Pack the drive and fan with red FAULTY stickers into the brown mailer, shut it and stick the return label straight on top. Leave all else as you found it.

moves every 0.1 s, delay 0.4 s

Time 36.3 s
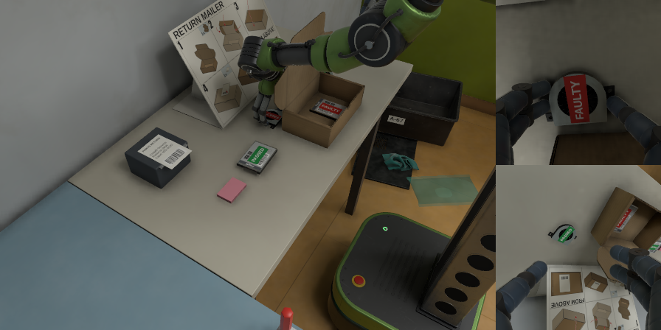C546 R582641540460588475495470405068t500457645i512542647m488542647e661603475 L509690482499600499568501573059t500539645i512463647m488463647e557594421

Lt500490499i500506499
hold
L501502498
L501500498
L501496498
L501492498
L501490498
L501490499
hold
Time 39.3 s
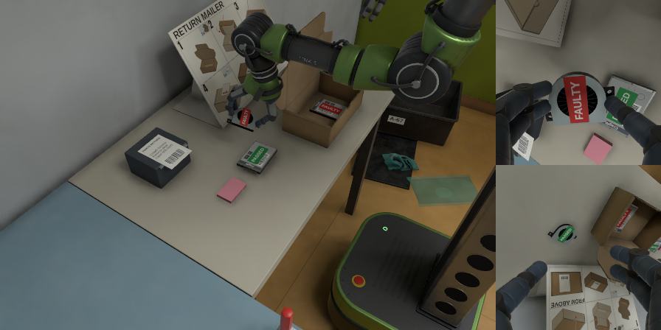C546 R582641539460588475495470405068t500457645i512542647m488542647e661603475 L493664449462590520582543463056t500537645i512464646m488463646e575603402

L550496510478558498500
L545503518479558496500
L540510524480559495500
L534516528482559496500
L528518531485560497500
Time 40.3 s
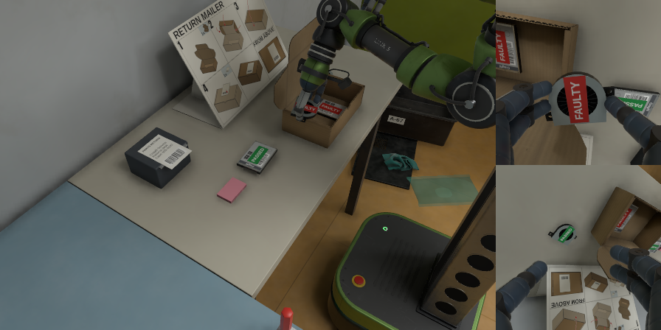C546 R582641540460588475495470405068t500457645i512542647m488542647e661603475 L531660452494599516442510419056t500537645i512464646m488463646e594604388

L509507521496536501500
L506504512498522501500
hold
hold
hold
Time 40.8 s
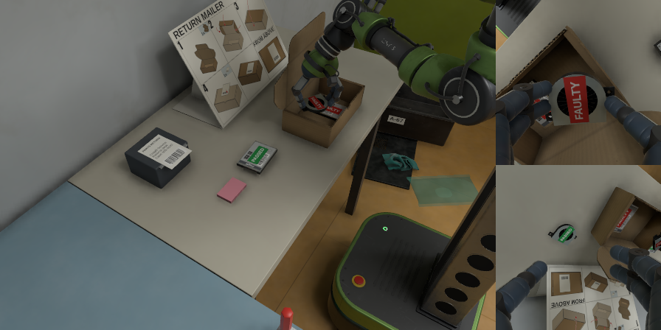C546 R582641540460588475495470405068t500457645i512542647m488542647e661603475 L538666466502600502401502488056t500537645i512464646m488463646e592604389

L501500499501500500500
hold
hold
L500507500
L499516500
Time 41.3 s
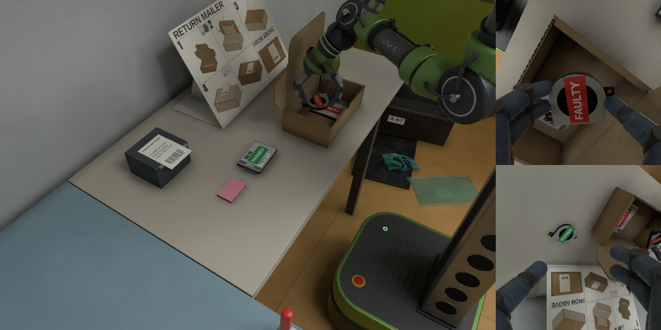C546 R582641540460588475495470405068t500457645i512542647m488542647e661603475 L540667469501600499400501507056t500537645i512464646m488463646e592604389

L499527500
L499535500
L500539500501499500500
L500538500
L501532500
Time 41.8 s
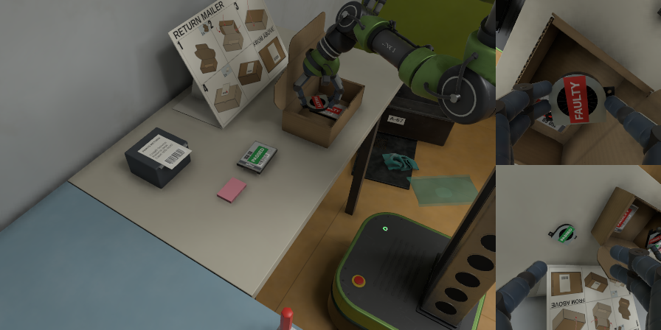C546 R582641540460588475495470405068t500457645i512542647m488542647e661603475 L539669469501600500400501507056t500537645i512464646m488463646e592604389

L501525499500500500500t500493499i500505500m500506499
R501499499 L501517499t500498500i500502500m500502500
L501510499t500501500i500499500m500499500
Lt500502500i500498500m500498500
Lt500503500i500496500m500497500
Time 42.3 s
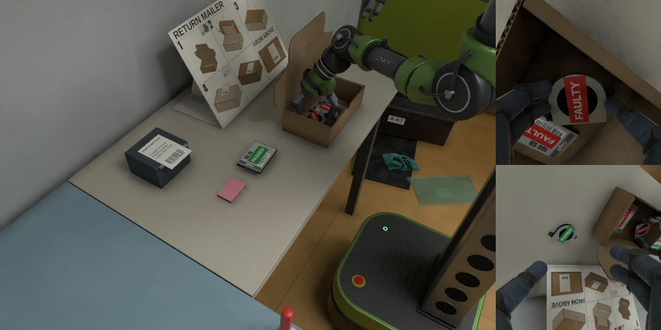C546 R582641540460588475495470405068t500457645i512542647m488542647e661603475 L539684469502600500400502506056t500537645i512464646m488463646e590604392

Lt500504500i500496500m500496500
Lt500506500i500495500m500495500
Lt500506500m500497500
Lt500506501
R498499497 L500497499t500506501i500497500m500497500
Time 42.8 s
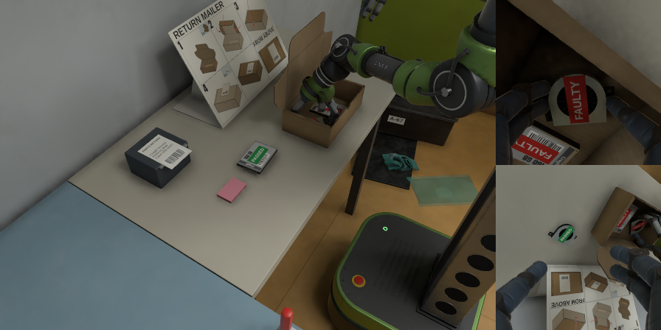C546 R582641540460588475495470405068t500457645i512542647m488542647e661603475 L539689469502600500400502507060t500539645i512462646m488461646e590604394

R493500494 L500491499t500505501
R483500487 L500479499t500502500
R472500480 L501464499t500499500m500499500
R463500473 L500451498502499499500t500498500
R456501469 L499442494504496498500t500498500
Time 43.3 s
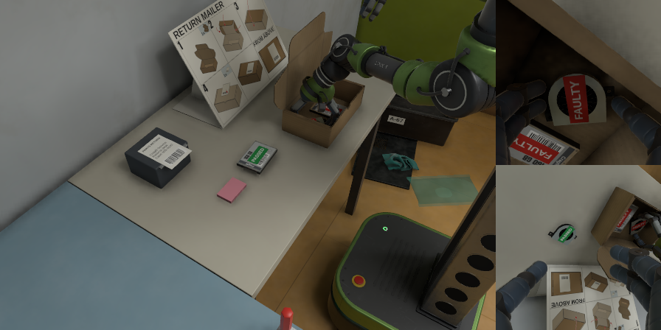C546 R582641540460588475495470405068t500457645i512542647m488542647e661603475 L539689469502600500400502507072t500546645i512457646m488457647e590604394

R453501467500499500500 L494437487509489495500t500499500i500501500m500501500
R454501467 L487434476516480492500t500496500i500504500m500504500
R460500471 L476434469523472489500t500497500i500502500m500503500
R470500478 L465437466527466487500i500502500
R481499486 L458446471525467487500t500494499i500505500m500505500
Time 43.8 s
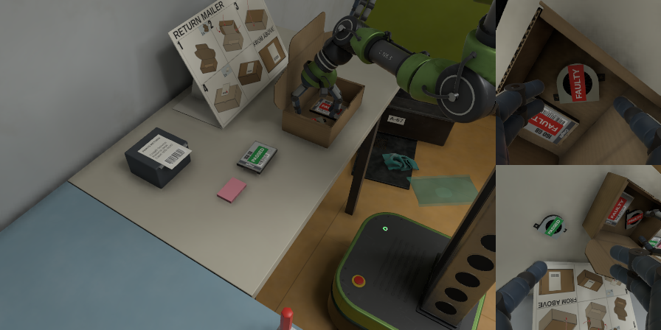C546 R570641532460588475495470405068t500457645i512542647m488542647e660604479 L539674469502600502400502505075t500547646i512456646m488455647e592604390

R490500493 L456459482520473489500t500499500i500500501m500501500
L459474495513482493500
L465486505507490497500i500498500m500498500
L473494509
L482498509
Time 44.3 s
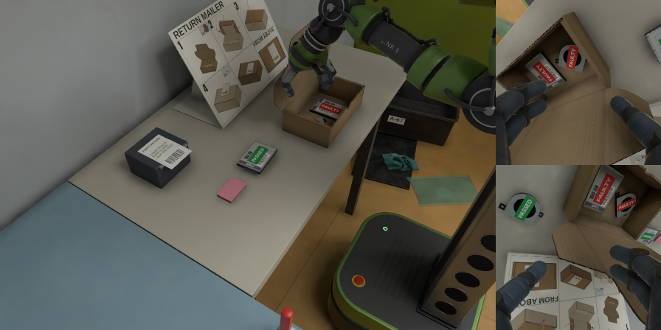C546 R555641521461588475495470405068t500457645i512542647m488542647e654604485 L529648459510593534406520472068t500543646i512458646m488458647e600603384

L490499506
hold
R502499499
L500499500
hold
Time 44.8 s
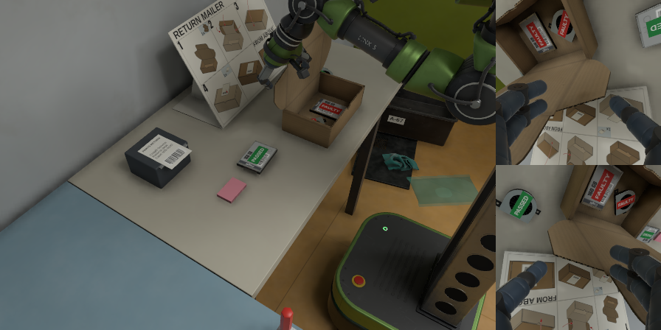C546 R554642521461588474495470405068t500457645i512542647m488542647e653604485 L515642460509588547413530460067t500543646i512458647m488458647e594604391

hold
hold
hold
hold
hold
R499501497 L503501502
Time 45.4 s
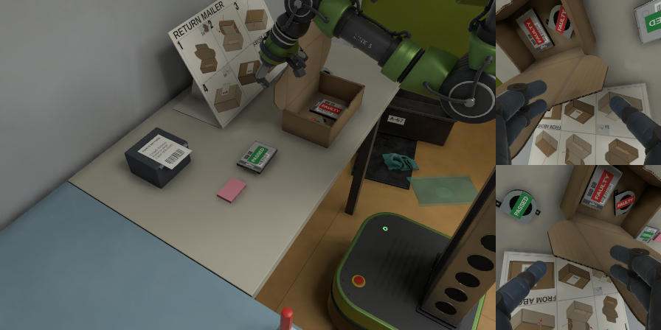C546 R554642520461588474495470405068t500457645i512542647m488542647e653604485 L513642460509588547413530460067t500543646i512458647m488458647e592604392

R497503494 L505503505
R494506489 L509506510
R492508486500502499500 L512508514499498499500
R492508486499509498500 L512509513498492497500
R495507487498517496500 L511507510497484496500
R499505488497524498500 L510506505499477496500
R503505489497528499500 L512504502501472497500
R506504488497530501500 L514504499502469498500
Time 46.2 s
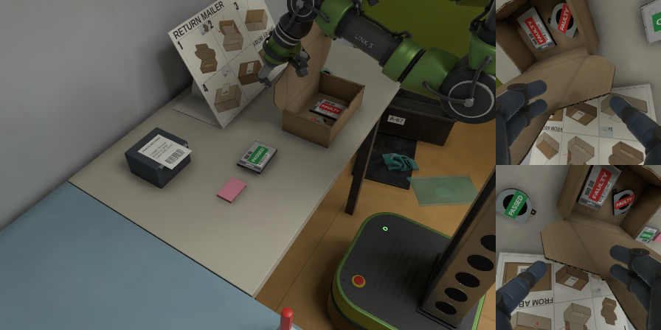C546 R552643518461588474495470405068t500457645i512542647m488542647e653604485 L515643463509588546414530459067t500543646i512458647m488458647e592604392

R506504486496531502500 L516504499503469497500
R505504484493530502500 L516504501504470494500
R503505484490529503500 L516505503506471491500
R501503486484525504500t500501500 L514503504510475487500
R501502488479520507500 L512501503514480483500t500499500
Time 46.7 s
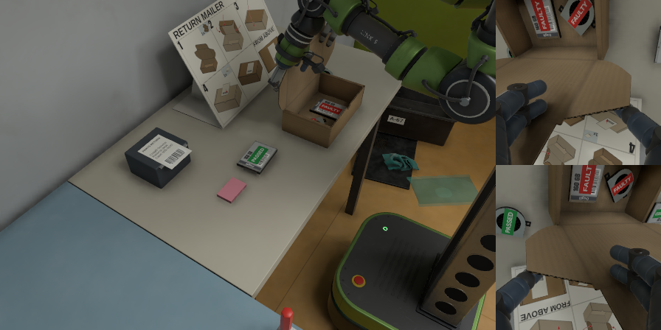C546 R551646513456589485465467412068t500456645i512542647m488542646e652604485 L519646466498588547432533435068t500544646i512458647m488458646e593604391

R501500491474514510500 L509499501519486479500m500498500
R503498495470510513500m500503500 L506498499523490477500
R505497500467506517500 L502498496528494476500
R507497504465503521500t500501501m500504501 L499498492531497475500t500499500
R508498508464503523500 L496498490534498475500m500498501
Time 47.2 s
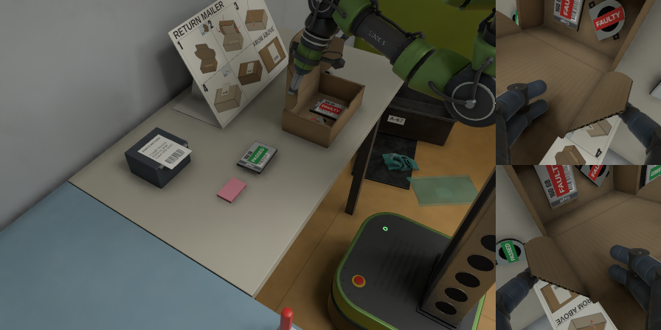C546 R552647507447584489437453438068t500456645i512542647m488540646e654604485 L525647467490584553466548419068t500544646i512458647m488459646e595604389

R508499510464505524500 L494499489535496475500m500499500
R507500511464509521500 L492500490533492474500
R506501512465513516500 L491501490528487473500m500501500
R503503511466517506500m500500499 L491503493517483470500
R500504509468520495500t500501499 L491504497506480468500
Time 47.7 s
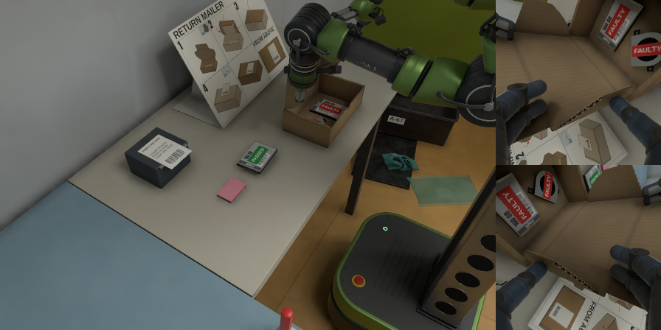C546 R554646507429558460448419474068t500457646i512542646m488543647e659604481 L526646466510558581495582442068t500543645i512458647m488457647e597604390

R497504506474522483500t500501499m500499499 L493504501493479470500
R495504503482522474500m500499500 L496504504483479474500
R493504499492516469500m500499500 L499503507474484482500
R492503495501509469500 L502503509470491490500
R494502491511501475500m500499500 L506502509472499501500
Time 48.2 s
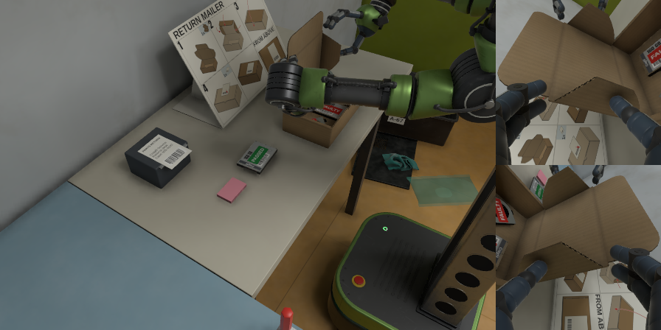C546 R555646511413523457463410525069t500457646i512542647m488544647e657604480 L522646463508523597538590476068t500543645i512458647m488458647e594604393

R498503488517495483500t500499500 L511503507479505509500
R505507483518490498500i500493501 L518507502492510516500i500507501
R510511479517487510500i500490502 L524512499504513520500i500509503
R513516475516483518500t500499501i500488504 L528517497512517522500t500501500
R512520475516480521500t500499501i500486505 L528520497514519523500
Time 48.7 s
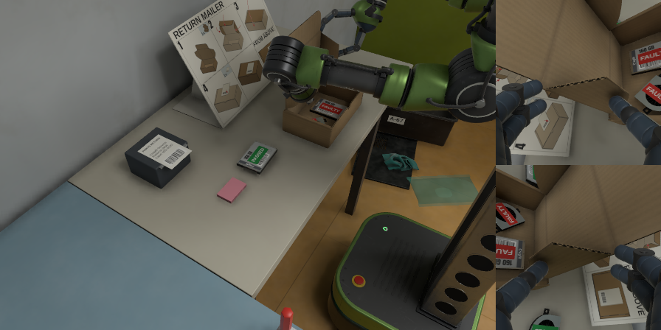C546 R553648512419552472441432544070t500458645i512548645m488543646e655604483 L521648465496552585563568462070t500542645i512452645m488458647e592604393

R510523476517479519500i500484505 L526523500511521523500i500511505
R506524480519480515500t500499500i500484505 L521524502506519523500i500513505
R505519489518485506500t500502500i500496501m500498500 L512516499499515519500t500497500i500503501m500502500
R504516492516489497500t500506499i500497499m500495500 L510512500491511515500t500494500i500501499m500504500
R501516491515492488500t500500499i500496498m500500501 L509508503484507512500t500495500i500500499
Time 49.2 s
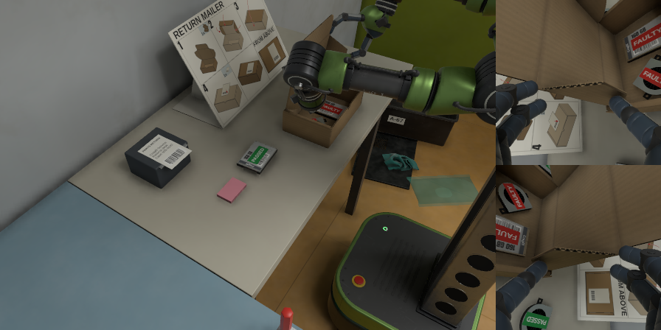C546 R559651509414545474449417524071t500457646i512548644m488542646e665603475 L526651461493544590540583462072t500543645i512451644m488458647e603603389

R499516492513494485500t500499500i500491499m500501500 L509505505482505510500i500502499
R499518494509495487500t500497500i500486500 L508501502485502505500t500503500i500498500m500497500
R501519497504496492500i500485500 L508498496491501499500t500513501i500490500m500487500
R502515498i500484500 L506497490499503490500t500518500i500485500m500482500
R502510499i500487499 L506497485507507483500t500517500i500486500m500484500
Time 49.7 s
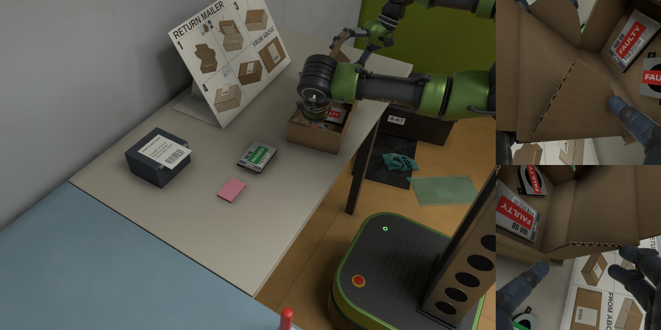C546 R560658504417544466455411497068t500460645i512552646m488539647e668602474 L532658462502546589512588455064t500540645i512457647m488460647e607602386

L504498482513510478500t500513499i500489499
R502502499500500500500i500495500 L503498482515511478500t500509499i500493499
R501500499500500500500i500498500 L503498485513509482500
Ri500500501 L502498489509507487500t500501500i500499500
Ri500502501 L502498494505504492500t500493501i500505501m500503500
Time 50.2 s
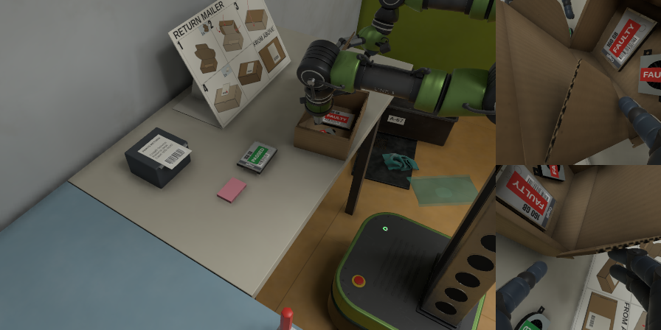C546 R560664503423554466446417489066t500457645i512538646m488542647e666603477 L536658460509554584514582445093t500556646i512445647m488446647e606603386

Ri500503501 Lt500487502i500510502m500507501
Ri500504501 Lt500482502i500513502m500510501
Ri500504500 Lt500487501i500509501m500507501
Ri500504500 Lt500492500i500506500m500504500
Ri500504500 Lt500496500i500503500m500499499
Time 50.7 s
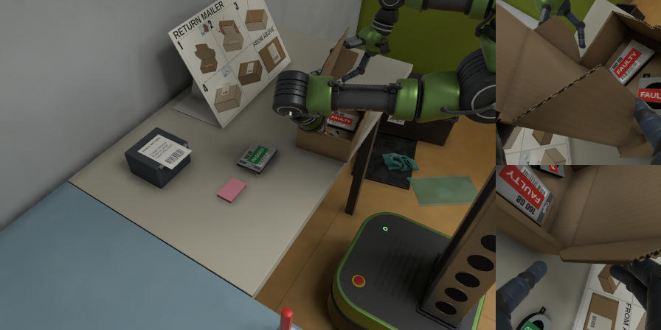C546 R560665503424555466445417489064t500457645i512536646m488542647e666603477 L537657454530535589528585457105t500563645i512439646m488442647e597604392

Lt500498500i500502500m500497499
Ri500503500 Lt500499500i500501500m500495499
Lt500500501i500500501
Lt500500501m500497500
Ri500500499 Lt500500501m500497500
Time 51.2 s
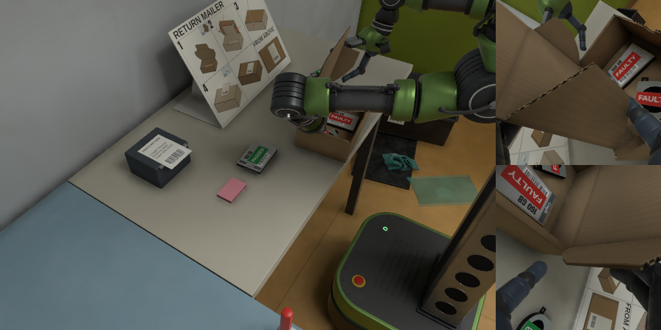C546 R560665503424555466446417489067t500457645i512540647m488542647e666603477 L537657454531534589530585457090t500555646i512445647m488451648e596604392

Ri500499500 Lt500499500i500501500
Lt500499500i500500499
hold
Li500499500
R500499500 L500499499500500501500
R498498502 L499499499500501503500
R496497505 L495499499499501506500t500500499m500499500
R493495509 L491499499498502509500i500501500
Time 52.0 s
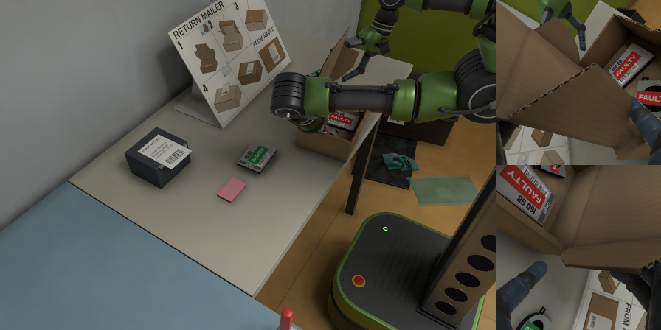C546 R560665503424555466445417489068t500457645i512542647m488542647e666603477 L537657454531534589529585457097t500558646i512444646m488445647e596604392

R491492512 L487499498497503511500
R489490514498501499500 L485499498497503512500t500499500
R490489513495504496500 L487500498497503511500
R492487510492507493500 L490501499
R495486507488509491500 L494502500
R496485505486511490500 L496502500500500502500
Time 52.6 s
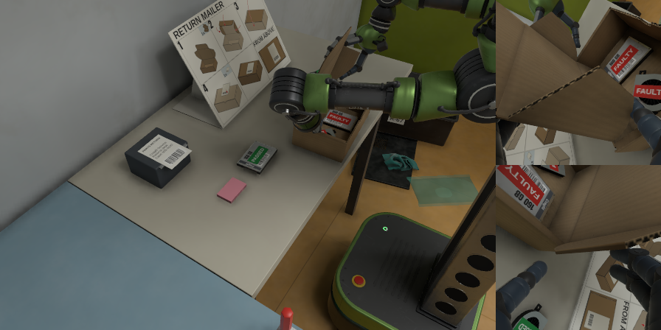C546 R558664505424555466446417489067t500457645i512542647m488542647e663603478 L534657454530539587521586454099t500559645i512443647m488444647e596604392

R496484503485512489500 L497503500
R496484503486512489500 L497503500
R497482502488509491500 L497505500
R498480500491506494500 L498508500
R499480498 L500510499
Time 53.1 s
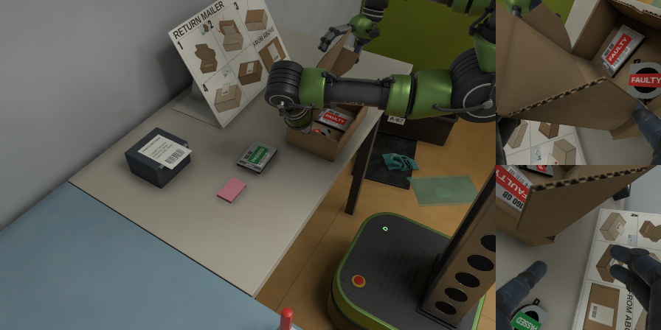C546 R554659509426558466438422504067t500457645i512542647m488542647e657604482 L530658454529544585512586451099t500560645i512443646m488444647e594604393

R501484497 L501509499
R501489498 L501508499
R501494499
R500497500500500500500
hold
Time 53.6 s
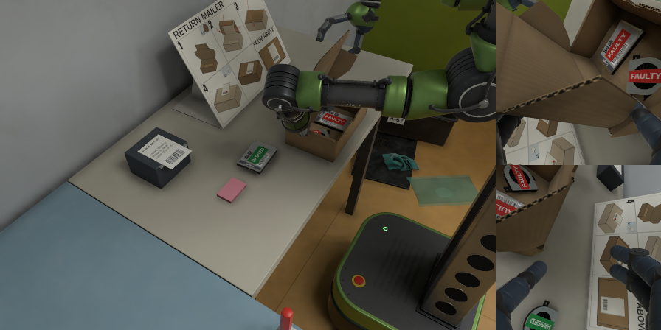C546 R553651510428561466431432524067t500457645i512542647m488542647e652604485 L529660454528544585512587451096t500557645i512442646m488444647e593604393

hold
hold
R499502499500498501500
R498506497501494503500 L500503502
R497512495501489507500 L500503502501500499500
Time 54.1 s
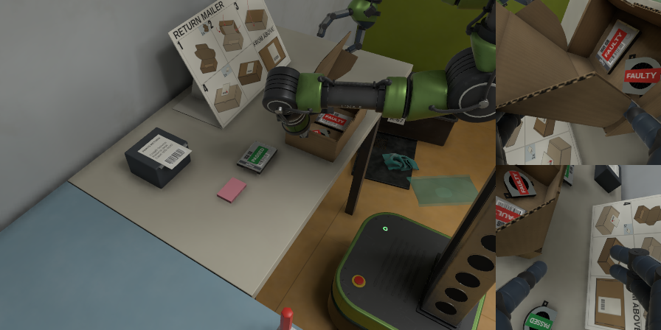C546 R553649509428561466431432524067t500457645i512542647m488542647e652604485 L529661453528545585512586451091t500551646i512442646m488444647e592604393

R495517494502483511500 L499503503500500498500
R494521493503479514500 L499504503500500498500
R493523492504476516500 L499504503499500498500
R494524490503476516500 L499504503499500498500
R495522489503478514500 L499504502499500498500
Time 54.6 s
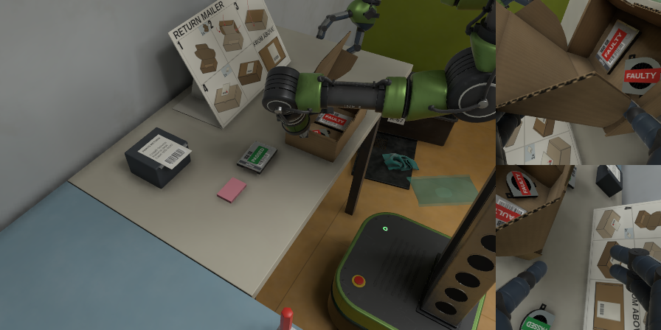C546 R553650509429559462432430520067t500457645i512542647m488542647e652604485 L529661453529545585513586450090t500551646i512442646m488444647e592604393

R498517488503484510500 L500504502500500498500
R501512487502490506500
R502506486
R502504486
R500502486
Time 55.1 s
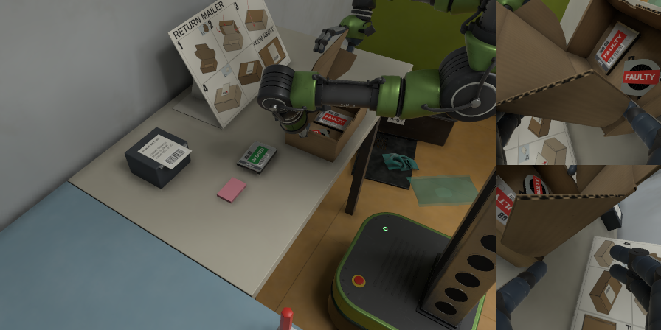C546 R550659504433546442445416497067t500457645i512542647m488542647e648604488 L528661454530546583516584448090t500551646i512443646m488444647e590604394

R499503487t500499500
R499505490
R499508494
R500509497
R500508498t500497501
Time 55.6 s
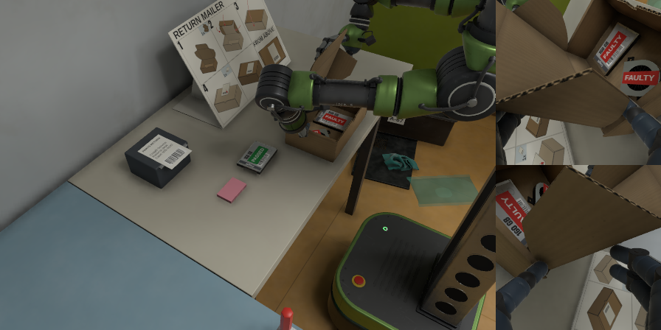C546 R550662499436543437450414491067t500458645i512542647m488542647e648604488 L528662454531546583517583447090t500551646i512443646m488444647e589604394

Rt500494501
Rt500491502
R498504498t500489502
Rt500487502
Rt500485501
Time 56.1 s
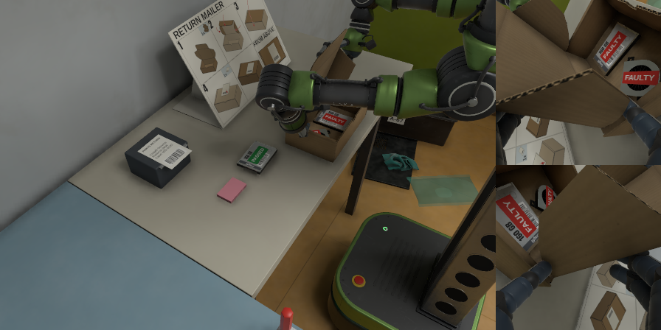C546 R550664497436544437450414491062t500463644i512542647m488542647e649604487 L528662454531546583517583447090t500551646i512443646m488444647e589604394

Rt500484501
Rt500483500
Rt500481500
R498505498t500480500
Rt500480500
Rt500479500 L501502501
Rt500478499 L501499501
Rt500477499 L500496499
Rt500476499 L498493495
Rt500475499 L495491491i500499500m500498500
Rt500474498 L489492487502501501500
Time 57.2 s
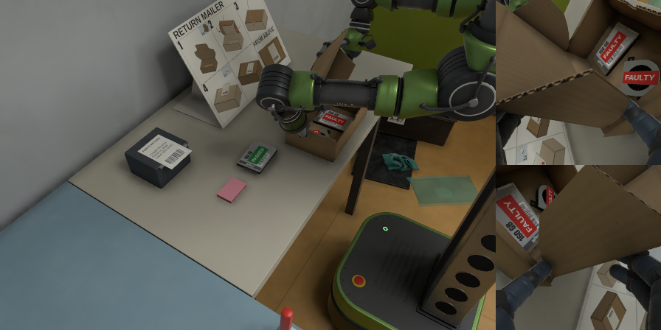C546 R550664497436544437450414491062t500462645i512542647m488542647e648604487 L528661454531546583517583447090t500551646i512443646m488444647e589604394

L484495488503504503500t500502500
Rt500473498 L483497494506507506500
Rt500473498 L485498501508510509500
Rt500472497 L489499507509511510500
L494500510508510509500
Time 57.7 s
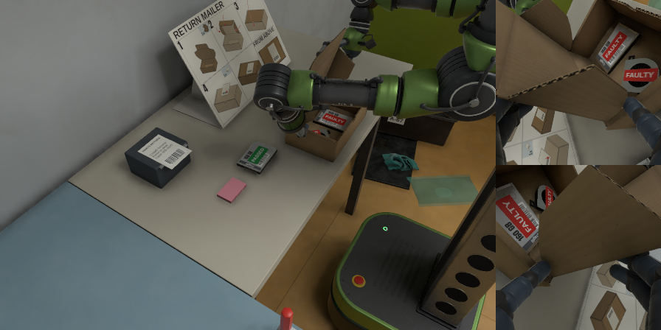C546 R550664497436544437450414491064t500461645i512542647m488542647e648604487 L526659451531545584516584449098t500558645i512443647m488443647e589604394

Rt500471497 L501500511
L507501510503503503500
Rt500471497 L510502509
Rt500470497 L509504508
L506506506
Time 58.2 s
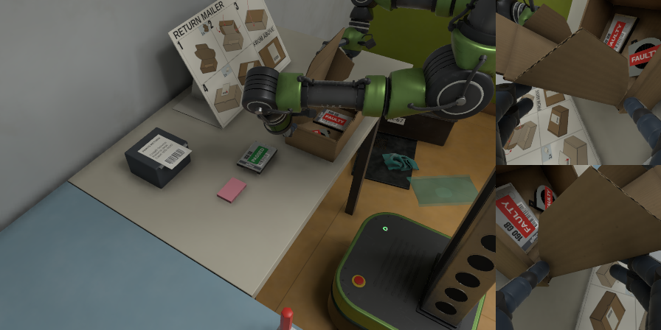C546 R550663497436544437450414491065t500459645i512542647m488542647e648604487 L521658452537540584499590457099t500559645i512443647m488443647e583604395

Rt500470496 L503509503
Rt500469496 L501509501
L500508501
L500506502500500500500t500506499
Rt500469496 Lt500508499
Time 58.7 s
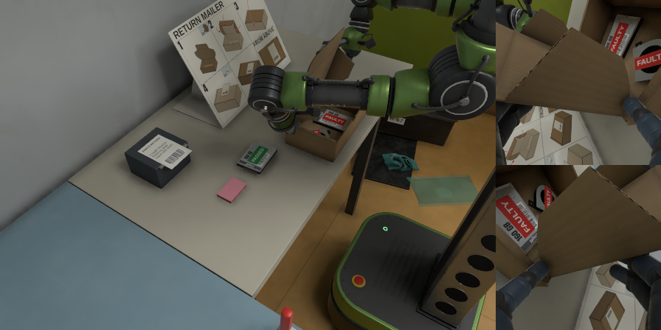C546 R550663497436544437450414491066t500459645i512542647m488542647e648604487 L524659455538539584497591459098t500558646i512443647m488443647e585604395

Lt500510499
Lt500512499
Lt500513498
L501504502t500515498
R501509498500500502500t500468495 L502504501502501501500t500516498
